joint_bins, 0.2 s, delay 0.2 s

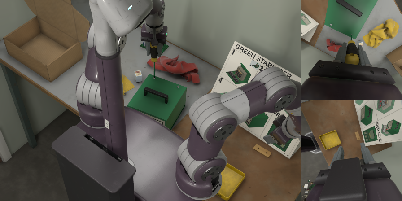R joints 27 6 63 81 51 40 -152, 428 -250 1099, 27 42 -87, 96 -19 21, 54. L joints 17 34 28 78 0 39 12, 490 317 1091, 1 1 -100, -48 88 0, 33. Torso joints 903. Base. Camera -528 -502 2313, 50 41 -76, 63 -77 0

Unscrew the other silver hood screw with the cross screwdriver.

128 128 128 128 128 128 128 147 128 128 128 128 130 127 219 0 128 128 128 128
